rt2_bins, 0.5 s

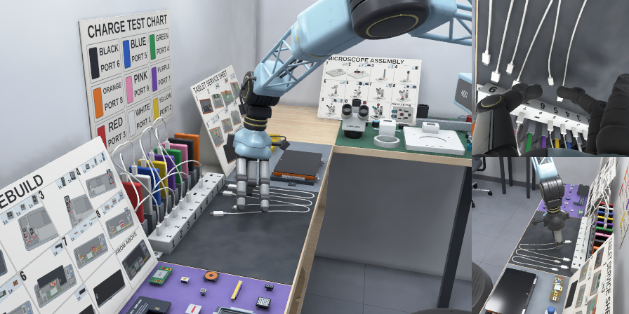R 702 -52 53, 15 5 -99, -23 97 1, 24, tips 0 -26 158, 30 122 159, 0 21 160, -30 125 157. Base. Camera 640 1054 574, 7 -93 -36, -100 -8 1

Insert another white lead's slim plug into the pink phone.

0 132 130 119 129 138 146 220 128 129 127 128 128 128 128 128 128 128 128 129 128 128 128
